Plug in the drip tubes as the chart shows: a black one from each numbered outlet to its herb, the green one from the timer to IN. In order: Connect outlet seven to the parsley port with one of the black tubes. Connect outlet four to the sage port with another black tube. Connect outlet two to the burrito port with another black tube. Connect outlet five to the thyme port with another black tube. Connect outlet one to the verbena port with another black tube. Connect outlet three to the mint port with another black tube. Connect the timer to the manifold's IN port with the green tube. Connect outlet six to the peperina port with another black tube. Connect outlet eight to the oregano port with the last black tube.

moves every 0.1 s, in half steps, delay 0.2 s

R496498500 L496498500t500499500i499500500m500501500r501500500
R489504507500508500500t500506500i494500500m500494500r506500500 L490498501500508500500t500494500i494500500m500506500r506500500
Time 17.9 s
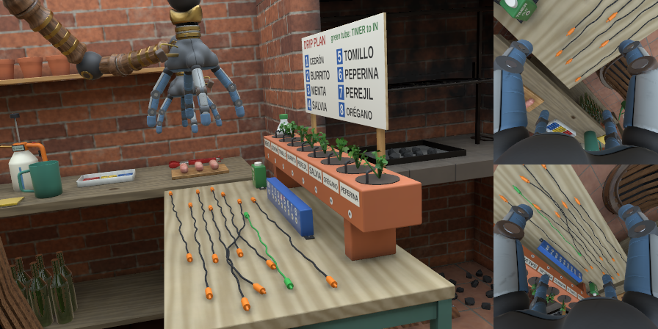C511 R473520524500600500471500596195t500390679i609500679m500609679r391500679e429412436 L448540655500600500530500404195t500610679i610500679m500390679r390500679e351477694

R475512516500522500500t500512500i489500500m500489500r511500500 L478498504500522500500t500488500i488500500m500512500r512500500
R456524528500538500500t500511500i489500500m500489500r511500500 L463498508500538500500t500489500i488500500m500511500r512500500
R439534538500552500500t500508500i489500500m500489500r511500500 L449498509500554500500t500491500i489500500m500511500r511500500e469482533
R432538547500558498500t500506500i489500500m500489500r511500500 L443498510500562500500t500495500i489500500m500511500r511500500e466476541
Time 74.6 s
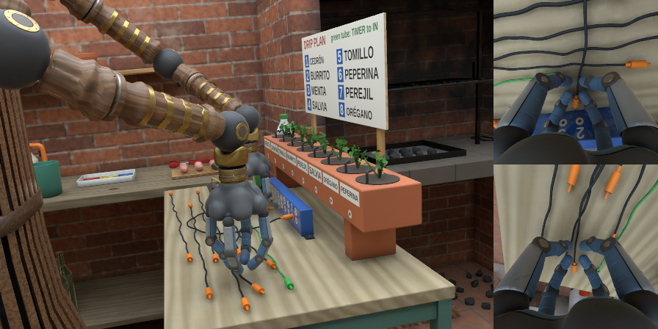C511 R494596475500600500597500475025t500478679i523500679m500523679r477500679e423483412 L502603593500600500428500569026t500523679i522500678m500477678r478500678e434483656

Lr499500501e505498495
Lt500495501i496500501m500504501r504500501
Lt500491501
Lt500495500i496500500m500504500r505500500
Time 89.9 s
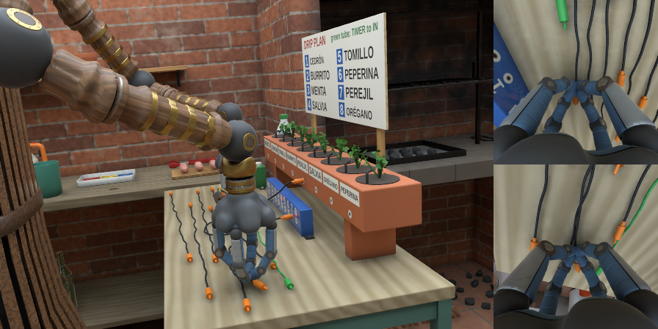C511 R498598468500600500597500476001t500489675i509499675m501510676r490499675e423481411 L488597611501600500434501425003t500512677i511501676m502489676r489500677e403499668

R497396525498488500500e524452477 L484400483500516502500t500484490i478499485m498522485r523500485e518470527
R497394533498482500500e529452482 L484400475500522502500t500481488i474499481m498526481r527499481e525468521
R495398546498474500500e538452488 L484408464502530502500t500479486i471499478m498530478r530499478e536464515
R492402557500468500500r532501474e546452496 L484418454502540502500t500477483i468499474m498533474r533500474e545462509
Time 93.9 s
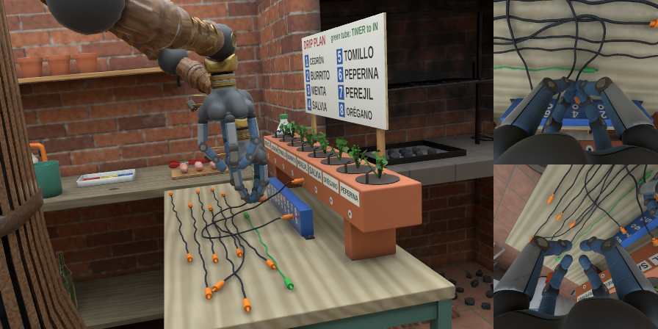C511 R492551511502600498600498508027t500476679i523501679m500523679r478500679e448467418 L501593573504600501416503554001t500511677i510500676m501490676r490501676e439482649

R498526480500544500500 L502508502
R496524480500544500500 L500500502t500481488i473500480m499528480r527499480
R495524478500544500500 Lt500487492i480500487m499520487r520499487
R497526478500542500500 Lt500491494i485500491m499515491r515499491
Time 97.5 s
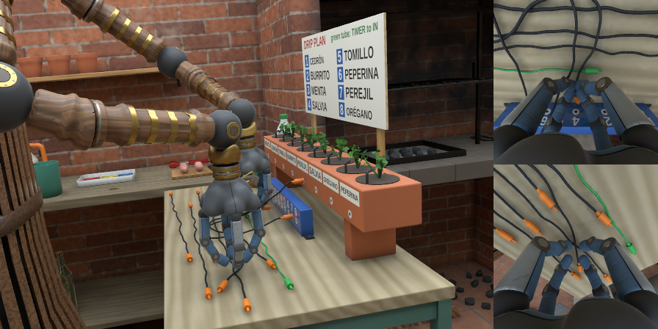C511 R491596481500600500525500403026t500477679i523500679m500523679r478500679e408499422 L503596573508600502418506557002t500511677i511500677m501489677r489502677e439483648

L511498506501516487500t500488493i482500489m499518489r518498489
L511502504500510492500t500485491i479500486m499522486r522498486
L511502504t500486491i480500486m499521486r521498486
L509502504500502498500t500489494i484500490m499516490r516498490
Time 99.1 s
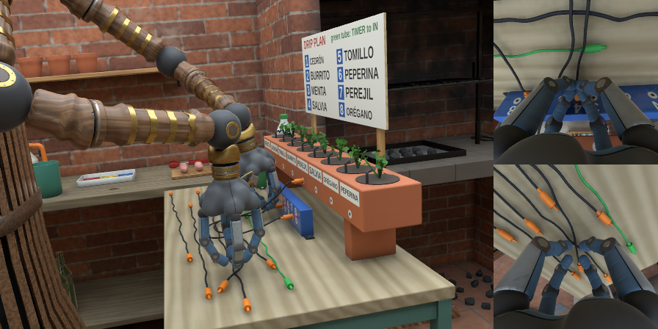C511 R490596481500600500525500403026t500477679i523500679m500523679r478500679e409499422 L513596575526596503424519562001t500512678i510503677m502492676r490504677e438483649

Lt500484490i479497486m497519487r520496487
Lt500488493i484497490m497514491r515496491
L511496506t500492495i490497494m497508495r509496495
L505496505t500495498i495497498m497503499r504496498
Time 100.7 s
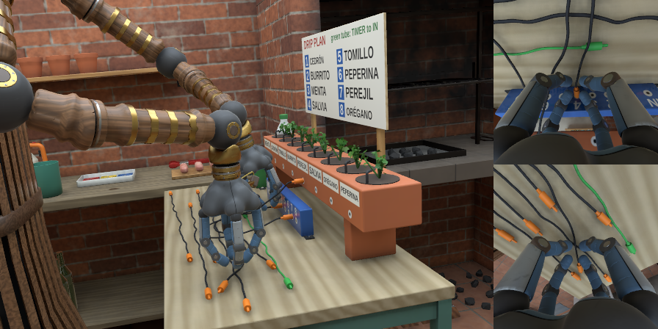C511 R491596481500600500525500403026t500477679i523500679m500523679r478500679e408499422 L511592575527596503424519562025t500523679i523500679m500478679r476499679e437482652

L477428497498500527500e524462509
L481438496497500525500e523468501
L485456497498500519500e518478496
L490476500499500513500
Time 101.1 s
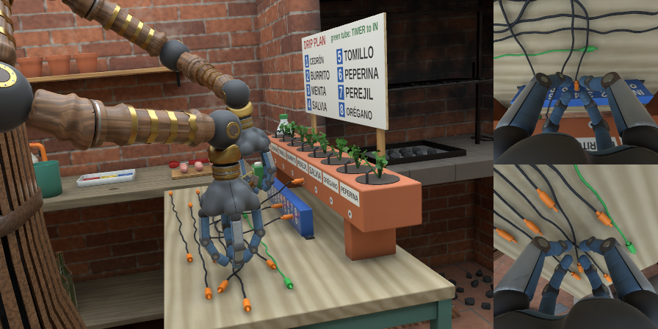C511 R491596481500600500525500403026t500477679i523500679m500523679r478500679e408499422 L506578574512599502422509561025t500523679i523500679m500478679r477500679e441475655

L494490501
hold
hold
R494498499500488500500
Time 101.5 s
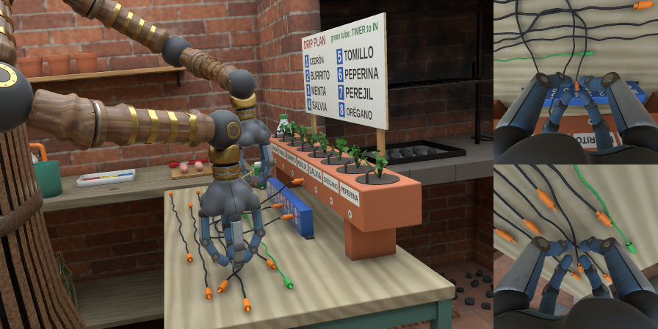C511 R491596481500600500525500403026t500477679i523500679m500523679r478500679e408499422 L505575574507600501421505561025t500523679i523500679m500478679r477500679e442474655

R489498496500476500500
R489498494500470500500
R489498494500472500500
R491498498500484500500
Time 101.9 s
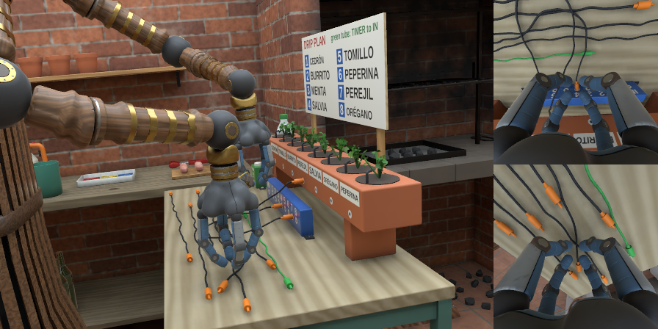C511 R489596481500600500539500408026t500477679i523500679m500523679r478500679e409496419 L505575574507600501421505561025t500523679i523500679m500478679r477500679e443474655

hold
hold
R498500492t500502500i497500500m500497500r502500500
R498500482t500504500i495500500m500495500r505500500
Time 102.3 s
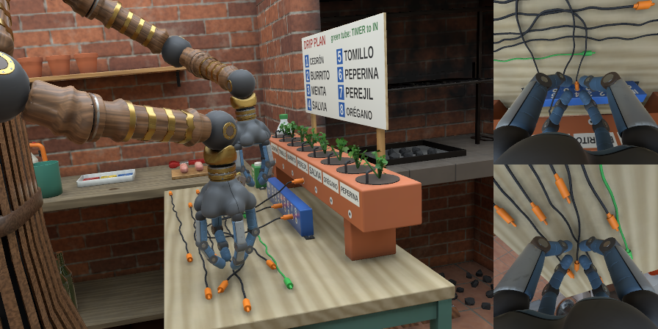C511 R488596480500600500546500411026t500477679i523500679m500523679r478500679e410495418 L505575574507600501421505561025t500523679i523500679m500478679r477500679e442474655

R498500470t500505500i495500500m500495500 L498498500
R498500462t500505500i494500500m500494500r505500500e497486484
R499502457t500505500i494500500m500494500r505500500e497484484
R499502457t500505500i494500500m500494500r505500500e495488485
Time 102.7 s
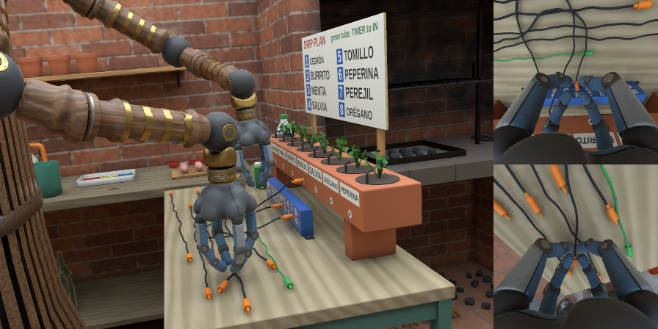C511 R488597474500600500545500411016t500482679i518500679m500518679r482500679e408493416 L505575574507600501421505561025t500523679i523500679m500478679r477500679e443474655

R498500460t500505500i494500499m500494499r505500500e493490487
R498500460t500505500i494500499m500494499r506500500e494490489
R499500457t500505500i494500500m501494500r506500500e494490489
R500504461t500506499i494500499m501493499r507500499e496492491
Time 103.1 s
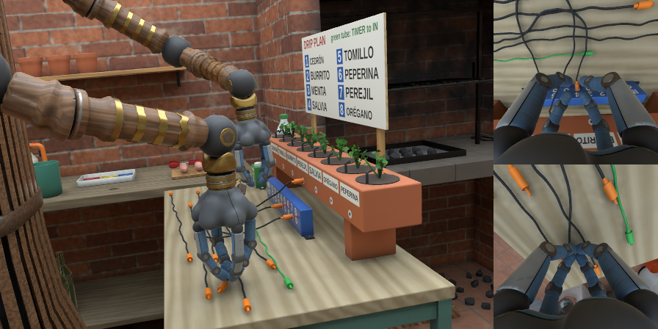C511 R489597464500600500545500411005t500488679i512500680m499512680r487500680e406490412 L505575574507600501421505561025t500523679i523500679m500478679r477500679e443474655

R499508474500502498500t500503498i495500497m500495497r505500497e499496496
R497514486t500507497i491500495m500491495r510500495e503502504
R499518494i490500495m500491495
R501516504
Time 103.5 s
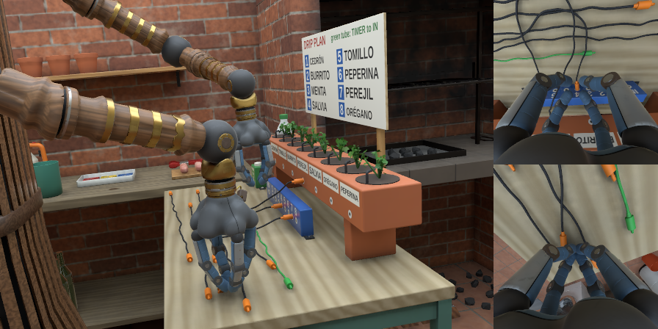C511 R489600458500600500545500410003t500489680i511500680m500511680r488500680e404489411 L505575574507600501421505561025t500523679i523500679m500478679r477500679e442474655

R504512518t500506497
R508506527
R509504535i492499496
R512504538i491499496
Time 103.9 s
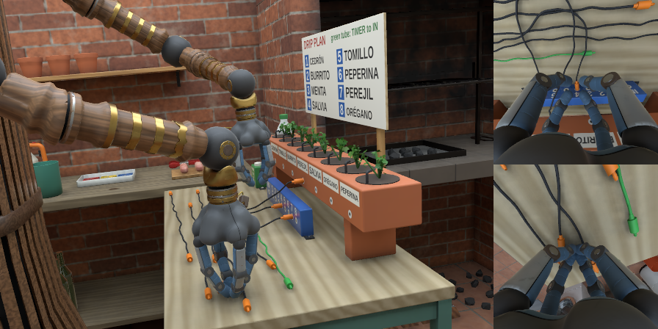C511 R490602460500600500544500410002t500490680i511501681m499511681r489500681e406491413 L505575574507600501421505561025t500523679i523500679m500478679r477500679e443474655

R512504538t500509494i486499492m501485492r514500492
R510504539500500500500t500513492i481499488m501480488r520500488
R507498533i481499488
R503490526r519500489
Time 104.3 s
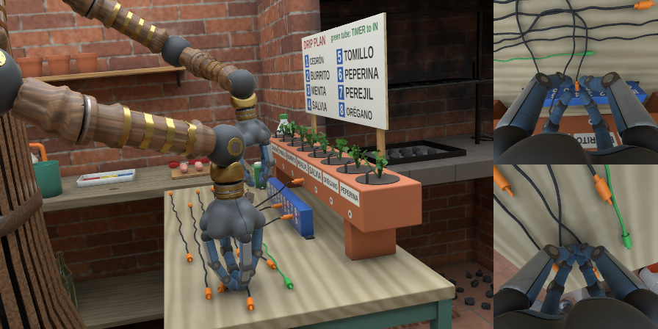C511 R493602467500600500544500410001t500490680i510501680m499511680r489500680e410493417 L505575574507600501421505561025t500523679i523500679m500478679r477500679e443474655

R499480515t500506495i489499492m500488492r512500492
R494472509t500496498i502499496m500502496r498500496e507490492
R488476519t500488500i512500499m500511499r489500499
R484486532t500489500i512500500m500512500r489500500
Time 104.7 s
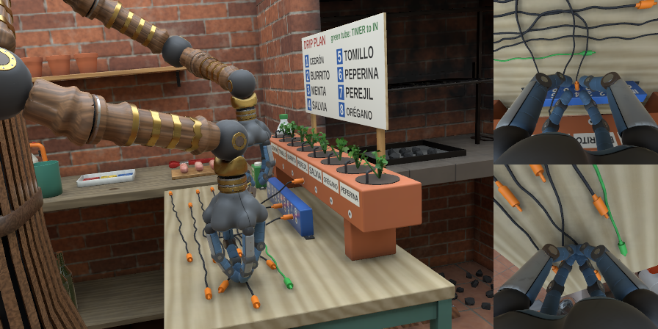C511 R494599471500600500545500410003t500488679i511500679m500511679r489500679e411493417 L505575574507600501421505561025t500523679i523500679m500478679r477500679e443474655

R484492538r491500501
R484492540
R485494534
R489496525
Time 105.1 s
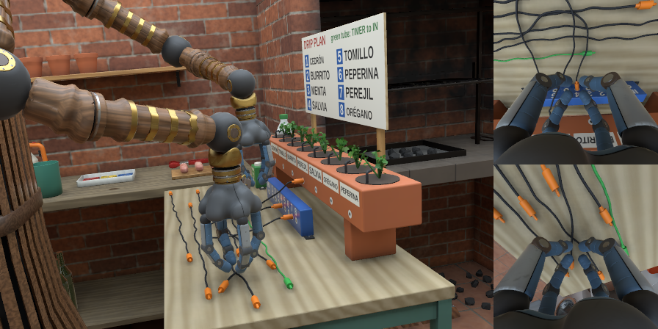C511 R491597479500600500544500410025t500478679i522500679m500522679r478500679e411494418 L505575574507600501421505561025t500523679i523500679m500478679r477500679e442474655

R494496511
hold
R498498500
hold
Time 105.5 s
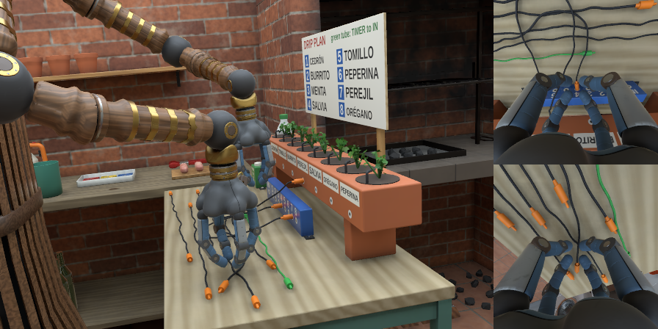C511 R489596482500600500544500410026t500478679i523500679m500523679r478500679e411495419 L505575574507600501421505561025t500523679i523500679m500478679r477500679e443474655

R498498500t500503500i497500500m500497500r503500500
R496500493t500502499i496500498m500496498r503500498
R492504483t500505498i491500496m500491496r508500496
R490506473t500501500i499500500m500499500r501500500e496492489
R491510467500502500500t500503499i496500498m500496498r504500499e495490487
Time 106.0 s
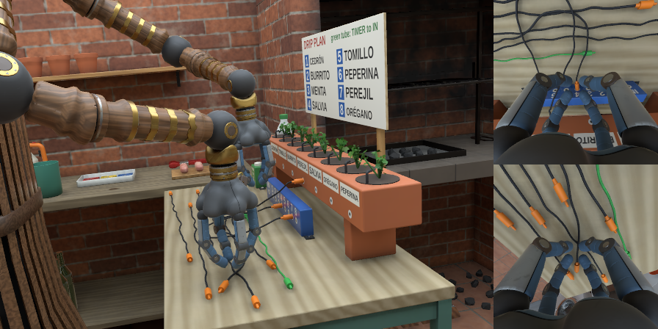C511 R489597480500600500545500410020t500480678i520500678m500520678r480500678e410495419 L505575574507600501421505561025t500523679i523500679m500478679r477500679e443474655

R492512473t500505497i492500496m500492496r507500496e494496493
R493514485t500499501i501500501m500501501r498500501
R494516493t500501500i499500500m500499500r501500500
R498518498t500503499i495500498m500495498r505500498
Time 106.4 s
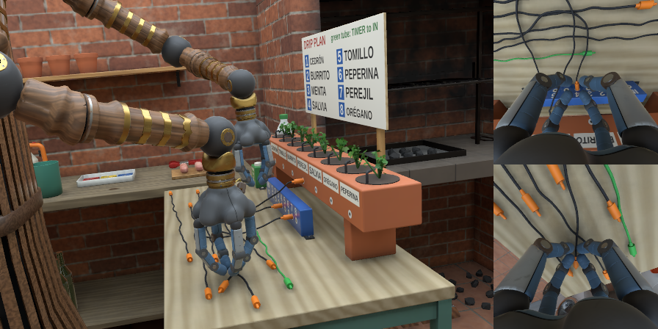C511 R488599474500600500544500410009t500484676i513500675m500513675r487500675e408494416 L505575574507600501421505561025t500523679i523500679m500478679r477500679e443474655

R498514502t500499500i502500501m500502501r498500501
R498508502500500500500t500501500i498500500m500498500r501500500
Rt500496503i507500504m500507504r494500504
Ri505500503
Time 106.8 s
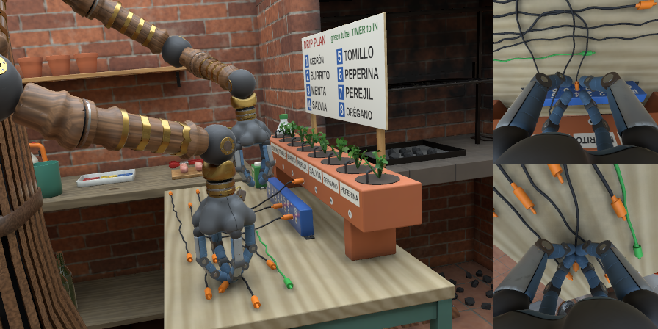C511 R488603474500600500544500410010t500484677i513500676m500514676r486500676e408495417 L505575574507600501421505561025t500523679i523500679m500478679r477500679e443474655

R498502500t500498502i502500502m500502502r498500502
Ri501500501m500501501
Rt500502499i495500498m500495498r505501498
Rt500507496i489500494m500489494r511501494
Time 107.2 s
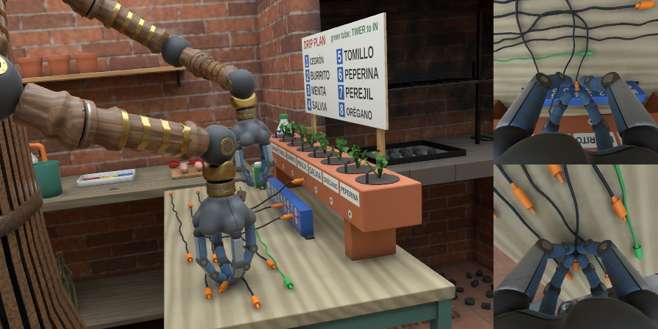C511 R488603474500600500544500410013t500484678i516500678m500516678r484499678e408495417 L505575574507600501421505561025t500523679i523500679m500478679r477500679e443474655

Rt500509495i487500492m500487492r513500492
Rm500488493r512500493
Ri490500494
Rt500506497
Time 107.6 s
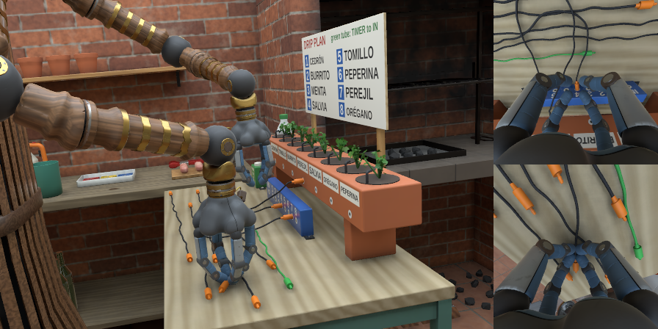C511 R488603474500600500544500410007t500486676i512500676m500513677r486500677e408495418 L505575574507600501421505561025t500523679i523500679m500478679r477500679e443474655

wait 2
R496498501t500513492i481500487m500480487r520500487
R496490501t500521485i469500476m500468476r532500476
R498474500t500521486i470500477m500469477r531501477
R496458503500496500500t500515491i477500485m501477484r524501484
R494442509500484500500t500510494i484501490m501484490r517501490
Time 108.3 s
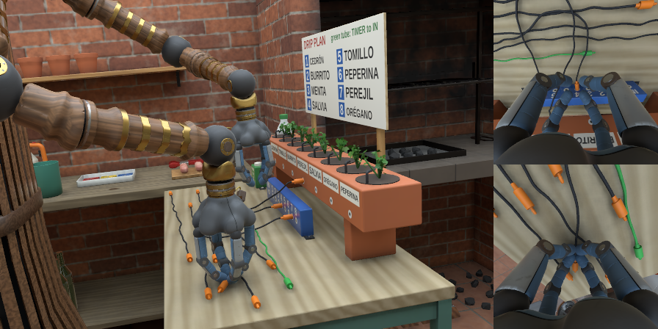C511 R487602473500600500544500410005t500487676i512499676m499512676r487499676e407494417 L505575574507600501421505561025t500523679i523500679m500478679r477500679e443474655

R491430514500472500500e524462470
R490424520500464500500t500510494i484500490e534452466
R490422522500458500500t500512492i480500487m500480487r521501487
R495432526500456500500t500515490i477500484m500476484r524501483
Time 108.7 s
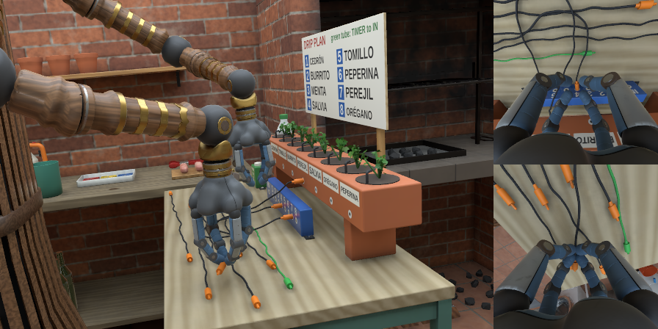C511 R486589475501600500557500418006t500487676i512500676m500512676r486499677e410486410 L505575574507600501421505561025t500523679i523500679m500478679r477500679e443474655

R502446530498456502500t500518488i473500480m500473480r528501480
R514466538498456502500t500520486i470500477m501470477r531501477
R524484546498456500500t500523484i467500474m501467474r534501474
R527494550498456500500
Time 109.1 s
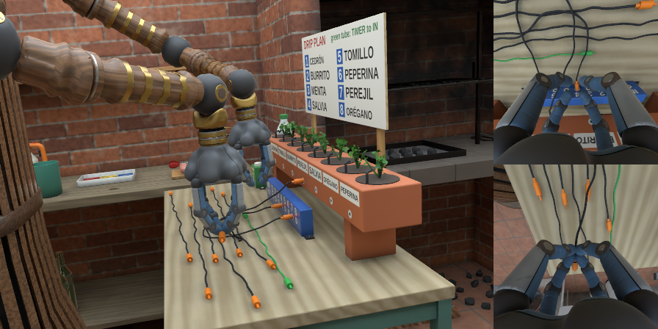C511 R487575481501600499581499441005t500487676i512500676m499512676r487499676e420478407 L505575574507600501421505561025t500523679i523500679m500478679r477500679e443474655

R529494549500456500500t500522484e573478526
R528494547500456500500
R526494546500456498500
R528494545500456498500
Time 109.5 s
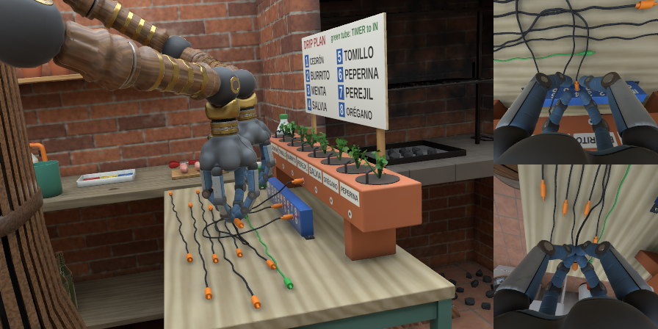C511 R493574492501600499596499472004t500488676i511500676m499512676r487499676e435474413 L505575574507600501421505561025t500523679i523500679m500478679r477500679e443474655

R528494545500456498500
R530494545500456498500e561478536
R532494544500456498500e561474538
R530492545500456498500
